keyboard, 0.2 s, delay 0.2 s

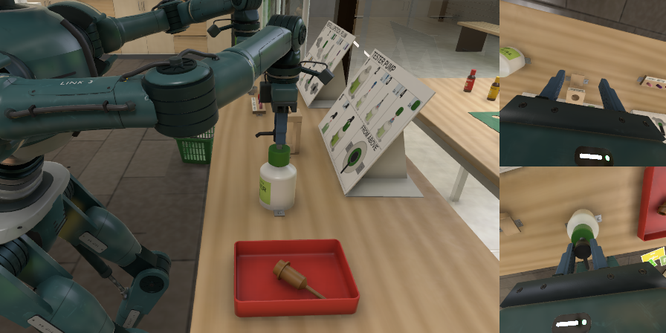R 66 323 695, 0 100 1, 3 1 -100, 28. L -9 284 953, -1 100 1, -1 -1 100, 64. Base. Camera 1317, 0 50 87, 100 0 0

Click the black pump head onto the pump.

R> z26
